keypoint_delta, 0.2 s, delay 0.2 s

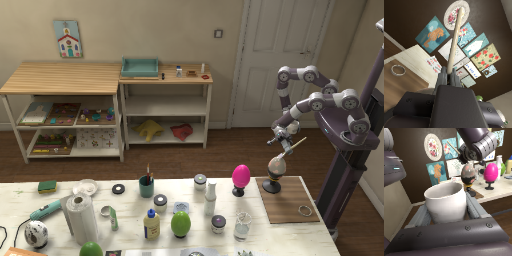R 722 1210 1666, -8 3 -100, -100 -1 8, 73. L 588 1108 1319, 4 0 -100, -78 -63 -4, 11. Base. Camera 1407, 3 59 80, 100 -5 0

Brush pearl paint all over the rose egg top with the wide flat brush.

R500500500491499501510499499 L509486500510505501491494500
